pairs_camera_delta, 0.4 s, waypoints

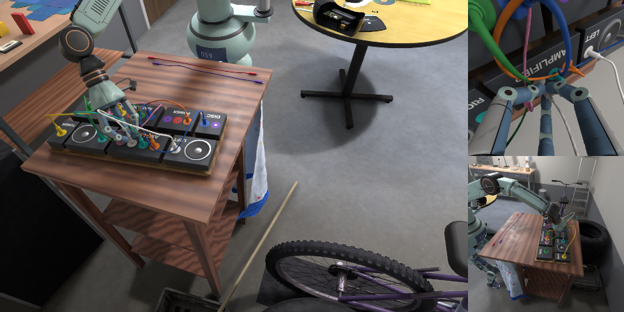R -289 -57 763, 40 86 31, 36 17 -92, 7, tips 0 -10 144, 9 3 145, -13 8 146. Base. Camera 1478, -5 -63 -77

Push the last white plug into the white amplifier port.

position x=+1 y=+5 z=+6 rotation rx=+0.0 ry=-0.3 rz=-0.4 grip=-7 thumb thumb_x=+0 thumb_y=+8 thumb_z=-4 index index_x=-16 index_y=-7 index_z=-10 middle middle_x=+16 middle_y=-10 middle_z=-9 | base forward=+0 left=+0 turn_left=+0.0
